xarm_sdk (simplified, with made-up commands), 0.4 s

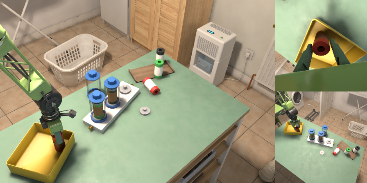R 666 -3 80, 0 0 -100, -23 -97 0, 53. Base. Camera 409 -748 1054, 50 52 -69, 74 -67 3
arm.set_servo_cartesian([666.2, -3.4, 80.4, -179.9, -0.1, -13.0])
arm.set_gripper_position(436)
base.move(0.0, 0.0, 0.0)

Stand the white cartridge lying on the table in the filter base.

arm.set_servo_cartesian([666.1, -3.4, 103.4, -179.8, -0.6, -15.0])
arm.set_gripper_position(490)
